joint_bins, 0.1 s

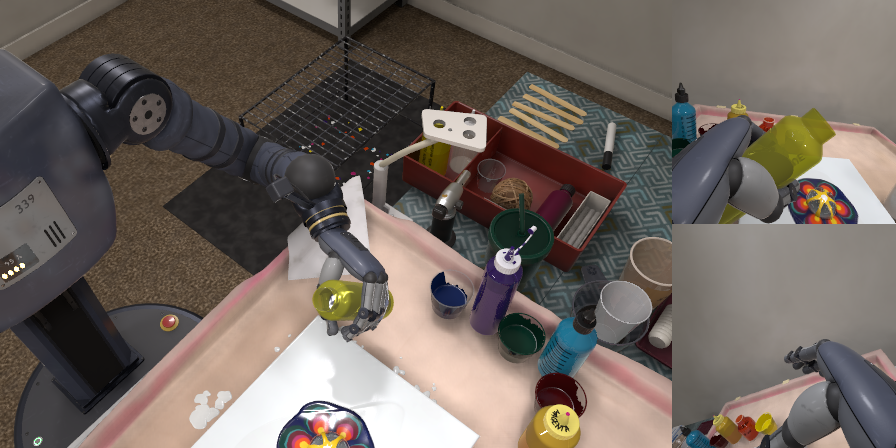R joints 38 18 11 117 57 -81 58, 572 -190 332, 28 91 -30, 96 -25 13, 96, tips 15 -12 123, 21 106 124, 4 106 125, -13 107 122, -28 104 102. L joints 2 36 7 134 50 -58 52, 495 202 171, 36 -73 -59, -93 -25 -26, 4, tips 16 -31 121, 19 -56 124, 4 -45 121, -12 -51 121, -28 -67 110. Torso joints 569. Camera 743 -91 915, -40 45 -80, 77 64 -2

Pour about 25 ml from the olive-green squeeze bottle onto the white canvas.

128 128 128 128 128 128 128 255 128 128 128 128 128 128 128 128 128 128 128 128 128 128 128 133 130 121 124 118 127 122 0 128 128 128 128 128 128 128 128 128 128 128 128 128 128 128 128
